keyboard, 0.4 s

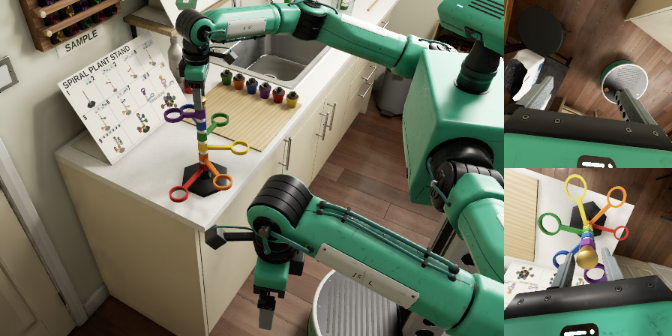R -126 672 975, 0 100 0, -6 0 -100, 44. L 49 645 383, 0 100 0, 18 0 98, 110. Base. Camera 979, 2 69 73, 100 -3 0

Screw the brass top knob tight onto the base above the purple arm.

R> a1 q22
